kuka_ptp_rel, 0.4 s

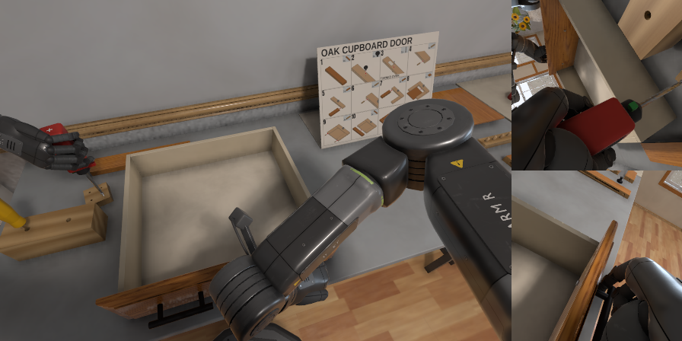R joints 88 -1 -114 129 -104 114 27, 256 -51 75, 22 7 -97, 37 -93 2, 57, tips 15 -5 124, 15 90 125, 7 45 63, -11 43 56, -22 42 51. L joints 78 82 -82 77 -37 79 10, 453 441 180, 72 -42 -55, 63 74 25, 15, tips 21 -32 123, 24 -74 126, 5 -49 112, -10 -37 102, -21 -40 100. Torso joints 297. Base. Head 5 48. Camera 88 10 583, 64 6 -77, 9 -100 0

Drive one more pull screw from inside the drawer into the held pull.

R: PTP_REL {A1 0.01, A2 -0.05, A3 0.03, A4 -0.10, A5 0.04, A6 0.01, A7 -0.07}
R: GRIP(42.1)
L: PTP_REL {A1 -0.29, A2 -0.16, A3 -0.08, A4 -0.39, A5 0.13, A6 -0.02, A7 -0.44}
L: GRIP(0.6)
